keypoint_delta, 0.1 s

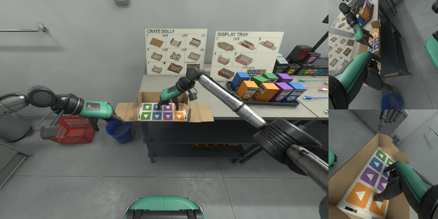R 19 423 397, 0 100 5, -100 0 2, 57, tips 14 -3 125, 14 96 126, 6 43 72, -9 41 65, -21 40 58. L -227 383 261, -5 99 10, -94 -1 -34, 61, tips 15 5 125, 15 -99 125, 6 -43 74, -10 -40 66, -21 -39 59. Base. Head 0 38. Camera 439, 0 74 68, 100 0 0

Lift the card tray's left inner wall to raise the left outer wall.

R500512502508499497499502497t501499500i501502500m500500500r500500500l500500500 L498506489478487551494497520t500500500m500500499r500500500l500500500 B500500500
